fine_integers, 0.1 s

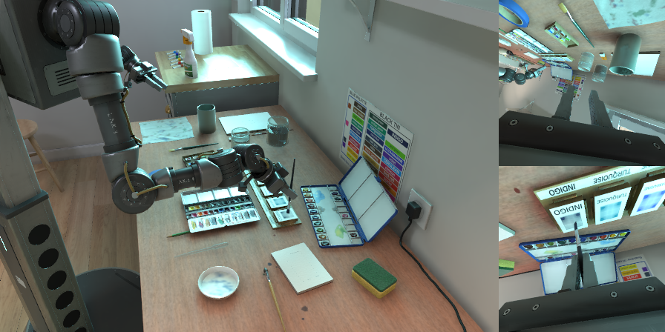R 395 -610 95, 53 -41 -74, 63 78 2, 6. L 582 105 222, 12 -88 -47, 98 18 -9, 26. Base. Camera -455 -1044 786, 70 48 -53, 57 -82 0
39513,-60976,9502,8213,22804,-2886,643,58194,10472,22192,13588,17305,-9217,2633,0,0,0

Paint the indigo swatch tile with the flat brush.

38631,-62394,9289,8220,22842,-2914,0,58194,10381,22208,13595,17312,-9207,2633,1,-2,-1
